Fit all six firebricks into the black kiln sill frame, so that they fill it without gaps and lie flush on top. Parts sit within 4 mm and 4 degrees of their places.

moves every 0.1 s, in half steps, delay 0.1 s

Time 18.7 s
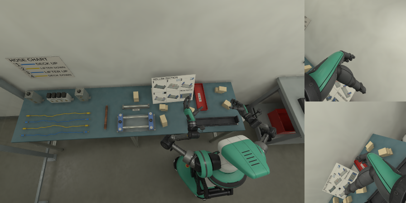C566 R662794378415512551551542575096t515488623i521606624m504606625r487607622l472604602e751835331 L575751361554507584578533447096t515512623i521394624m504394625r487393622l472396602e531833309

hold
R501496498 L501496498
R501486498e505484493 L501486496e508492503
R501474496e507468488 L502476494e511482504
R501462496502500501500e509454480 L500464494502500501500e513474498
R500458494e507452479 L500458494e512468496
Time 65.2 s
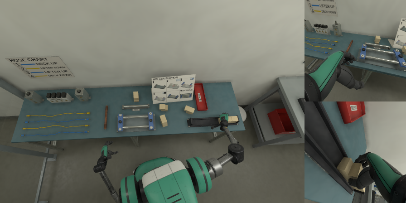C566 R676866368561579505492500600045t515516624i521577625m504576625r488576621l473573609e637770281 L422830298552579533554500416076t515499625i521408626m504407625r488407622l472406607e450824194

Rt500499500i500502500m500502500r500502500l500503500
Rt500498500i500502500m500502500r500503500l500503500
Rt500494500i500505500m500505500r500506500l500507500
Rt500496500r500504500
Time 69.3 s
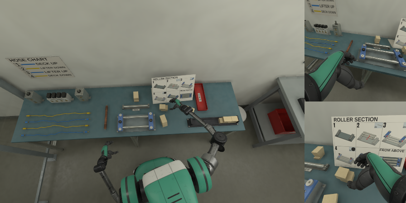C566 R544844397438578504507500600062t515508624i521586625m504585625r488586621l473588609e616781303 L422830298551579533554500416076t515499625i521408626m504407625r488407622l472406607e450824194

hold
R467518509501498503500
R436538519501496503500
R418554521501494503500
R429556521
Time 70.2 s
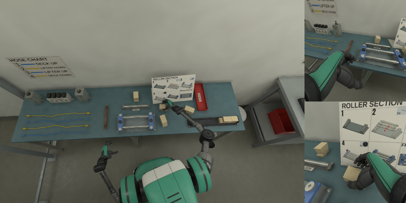C566 R528860401436577502503500600062t515508624i521586625m504585625r488586621l473588609e599791309 L422830298552579533554500416076t515499625i521408626m504407625r488407622l472406607e450824194

R501522503
hold
hold
R500500500
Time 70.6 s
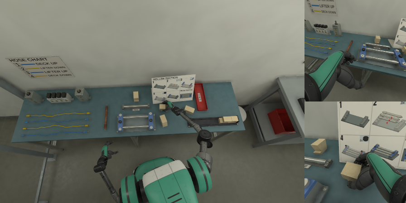C566 R528865402436577502504500600062t515508624i521586625m504585625r488586621l473588609e595794310 L422830298551579533554500416076t515499625i521408626m504407625r488407622l472406607e450824194

hold
Rt500506500i500494500m500494500r500494500l500494500
Rt500511500i500488500m500489500r500489500l500489500
Rt500503500i500496500m500496500r500494500l500495500
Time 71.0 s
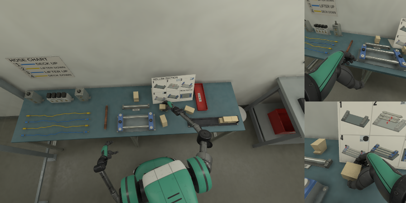C566 R528865402436577503504500600051t515513624i521580625m504580625r488580621l473581609e595794310 L422830298551579533554500416076t515499625i521408626m504407625r488407622l472406607e450824194

Rt500508499i500497500m500499500r500495500l500496500
Rt501518497i500493499m500498499
Rt502530493i499486498m501494498
Rt502529493i499485497m501493498r500495499
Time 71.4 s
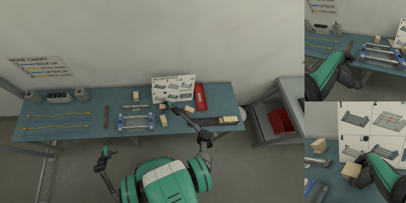C566 R528865402436577503504500600046t515518624i521578625m504578625r488577622l473578609e595794310 L422830298552579533554500416076t515499625i521408626m504407625r488407622l472406607e450824194

Rt502530492i499481496m500490498l499498500
Rm500490498l499496500
hold
Ri500482497l500499500
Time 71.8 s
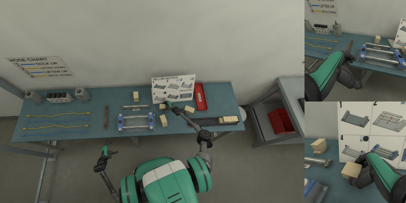C566 R528865402436577503504500600044t516518624i520577625m504577625r488576621l472575609e595794310 L422830298552579533554500416076t515499625i521408626m504407625r488407622l472406607e450824194

hold
Re498512493
R499500497e497526484
Re494532481
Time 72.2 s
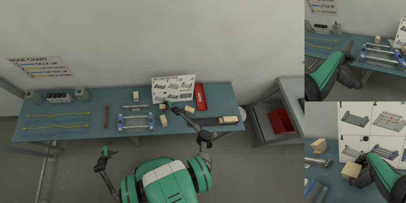C566 R528865402436577503504500600044t516518624i521577625m504577625r488576621l472575609e595796308 L422830298551579533554500416076t515499625i521408626m504407625r488407622l472406607e450824194

Rt500531491l501499500e492534480
R498500499e488534481
R496502499e486534480
Re482532481
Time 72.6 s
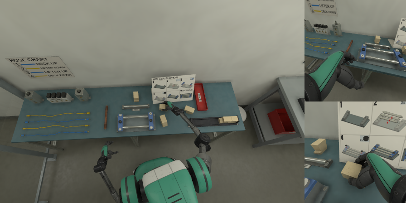C566 R528865402436577503504499600044t516518624i521577625m504577625r488576621l473575609e594801305 L422830298552579533554500416076t515499625i521408626m504407625r488407622l472406607e450824194

R497502497499498502500e480532480
Re475532480
Re473530480
R496502499e471528481
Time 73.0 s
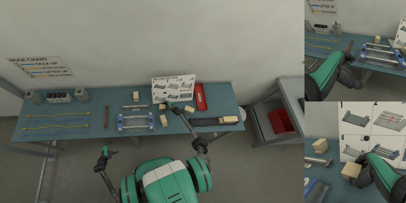C566 R528865402436577503503499600044t516518624i521577625m504577625r488576621l473575609e590807301 L422830298551579533554500416076t515499625i521408626m504407625r488407622l472406607e450824194

R496496499e472524483
R498474499498500499500e491514488
R500442500t500530492l499499500
R501410503
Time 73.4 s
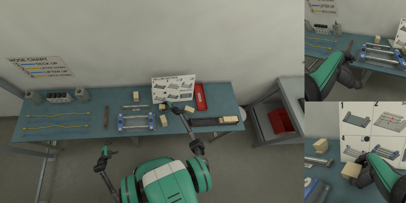C566 R528862401436577502503500600044t516518624i521577625m504577625r488576621l473575609e586812298 L422830298552579533554500416076t515499625i521408626m504407625r488407622l472406607e450824194

R507398498
R529404489
R556426475500498500500t500529492i500483497m500492499
R581460465499496502500
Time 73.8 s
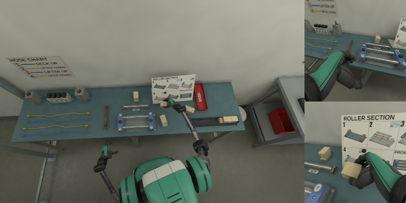C566 R532844400437577503503499600044t515518624i521577625m504577625r488576621l472575609e593811297 L422830298552579533554500416076t515499625i521408626m504407625r488407622l472406607e450824194

R598486459499494502500
R605500455t500528493i500484497m501493498
R605500455500496500500t500527493i500485497
R604502454500494500500t499526493
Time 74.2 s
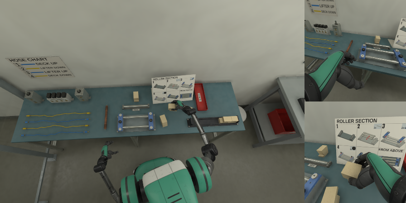C566 R553840390437577501500499600044t515518624i521577625m504577625r488576621l472575609e611808286 L422830298552579533554500416076t515499625i521408626m504407625r488407622l472406607e450824194

R604502454
R605502455497494501500
R605500455t501529492i500485497
R605500455500496500500
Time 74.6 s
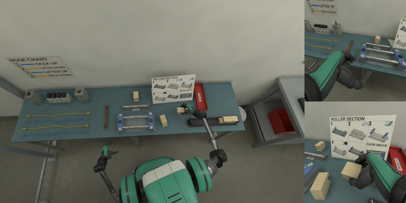C566 R571841382437577498497500600044t514517624i521577625m504577625r488576621l472576609e621805278 L422830298552579533554500416076t515499625i521408626m504407625r488407622l472406607e450824194

R604500454500496500500
R604500454500494500500
R605502455
R605504455498496499500
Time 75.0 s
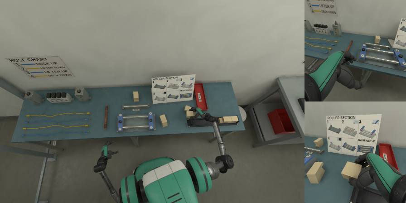C566 R591841373437578497494499600044t514517624i521577625m504577625r488576621l472576609e628801268 L422830298552579533554500416076t515499625i521408626m504407625r488407622l472406607e450824194

R597510456498496499500
R572532464500496500500
R543556475499496502500
R514574486e473534505
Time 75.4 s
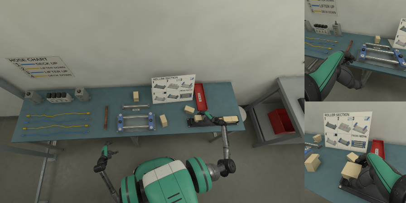C566 R608845365438578495491499600044t514517624i521577625m504577625r488576621l472576609e630800261 L422830298552579533554500416076t515499625i521408626m504407625r488407622l472406607e450824194

R496572494
R492548499
R496518501501500498500
R500502500
